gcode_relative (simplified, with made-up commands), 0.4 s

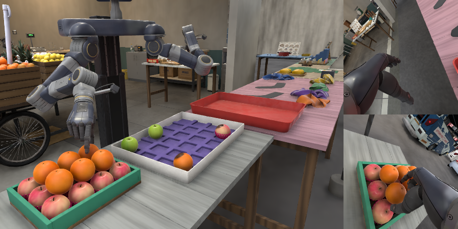R 529 -413 921, 9 -6 -99, 84 -53 11, 48, tips 15 4 125, 15 89 126, 6 45 63, -10 42 57, -22 42 51. L 43 577 1069, 0 0 -100, 50 -87 0, 96, tips 15 12 123, 21 -106 124, 4 -106 125, -13 -107 122, -28 -104 102. Base. Camera 1243 -681 1257, -72 62 -31, 66 75 -1

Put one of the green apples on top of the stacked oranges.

T1 G91 G1 X-30.3 Y85.1 Z6.8 A1.7 B2.7 C2.1 S53.2
T1 M100 (thumb) 0.0 -1.3 0.0
T1 M100 (index) 0.0 1.4 0.0
T1 M100 (middle) 0.0 -0.5 7.6
T1 M100 (ring) 0.0 -1.1 6.2
T1 M100 (little) 0.3 -1.1 3.6
